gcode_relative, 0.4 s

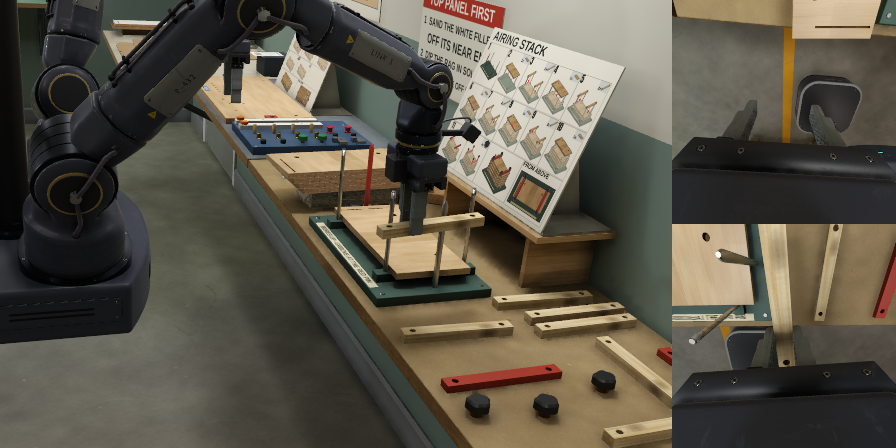R 560 -219 159, 4 0 -100, 8 -100 0, 21. L 401 387 227, 0 0 -100, -1 -100 0, 66. Base. Camera 39 -1291 606, 32 88 -36, 95 -32 8

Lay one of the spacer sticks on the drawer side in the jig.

T1 G91 G1 X-36.8 Y57.1 Z68.1 A0.3 B-2.2 C-3.3 S0.0
